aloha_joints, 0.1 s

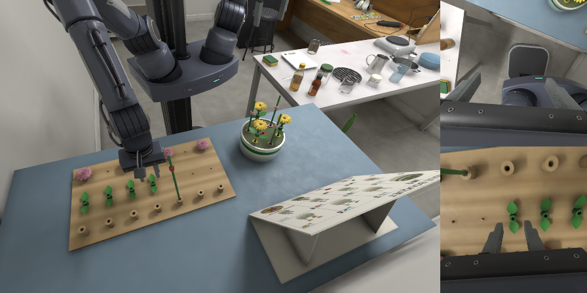R joints 30 38 8 91 -32 48 13, 472 -398 66, 0 0 -100, -26 -97 0, 35. L joints -32 -8 -6 110 -19 87 28, 296 192 351, 0 0 -100, 0 -100 0, 110. Torso joints 575. Camera 863 -456 632, -49 41 -76, 59 81 6
[-0.557, -0.139, -0.113, 1.925, -0.331, 1.515, 0.492, 1.00, 0.518, 0.666, 0.146, 1.587, -0.567, 0.836, 0.228, 0.32, 0.575]

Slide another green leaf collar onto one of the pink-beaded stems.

[-0.557, -0.138, -0.113, 1.925, -0.331, 1.515, 0.492, 1.00, 0.518, 0.705, 0.130, 1.586, -0.580, 0.795, 0.239, 0.32, 0.575]
